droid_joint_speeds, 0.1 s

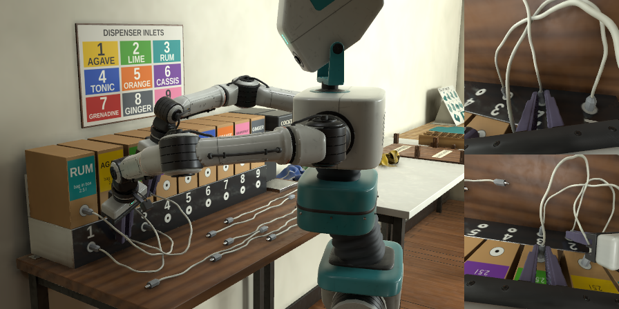R joints 101 1 -101 69 -96 83 -92, 580 3 1009, 32 -12 -94, 34 94 0, 16. L joints 89 32 -107 76 -77 43 -157, 618 94 902, 29 -44 -85, 32 88 -34, 16. Torso joints 397. Base. Camera -105 1463 1451, 28 -94 -21, -96 -28 -1

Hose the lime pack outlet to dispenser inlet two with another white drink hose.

[-0.02, 0.00, 0.00, -0.10, 0.00, -0.02, -0.09, 1.00, 0.00, -0.01, 0.00, -0.01, 0.00, 0.00, 0.00, 1.00, 0.000, 0.000, 0.000, 0.00]
